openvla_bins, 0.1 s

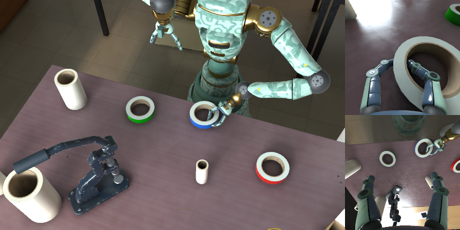R -20 -225 1195, 5 55 84, 94 26 -22, 83, tips 0 -50 96, 0 49 97. L 145 26 1419, -70 68 20, -53 -69 48, 13, tips 0 11 95, 0 -13 95. Camera 2025, -5 -55 -84

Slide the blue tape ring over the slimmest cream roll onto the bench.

128 128 128 128 128 128 255 128 128 128 128 128 128 128 126 125 128 128 128 0 128 128 128 128 128 128
